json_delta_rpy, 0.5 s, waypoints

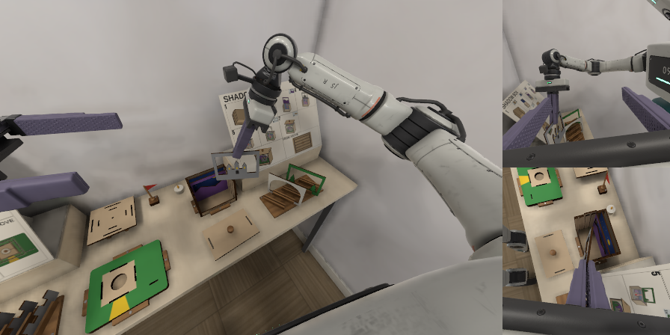R 521 -99 249, 7 38 -92, 98 -20 -1, 3. L 376 117 427, -2 -100 -7, -100 2 2, 128. Base. Camera 148 -25 558, 68 -21 -70, -30 -95 0

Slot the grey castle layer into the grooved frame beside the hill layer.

{"right": {"position": {"x": 44.4, "y": 87.5, "z": -1.9}, "rotation": {"roll": 0.4, "pitch": -0.6, "yaw": 23.6}, "grip": 0.00}, "left": {"position": {"x": 0.0, "y": 0.2, "z": -0.1}, "rotation": {"roll": 0.0, "pitch": 0.0, "yaw": 0.1}}}
